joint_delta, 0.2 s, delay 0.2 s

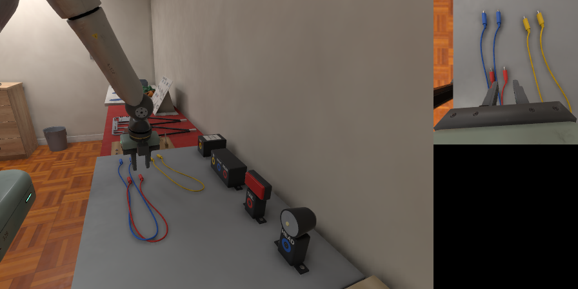R joints -9 30 13 123 20 26 -94, 426 210 65, -4 27 -96, 99 12 0, 31. Torso joints 517. Base. Camera 393 -506 424, 37 85 -37, 92 -38 4

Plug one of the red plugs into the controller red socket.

R506513509500504486491500 B500500500
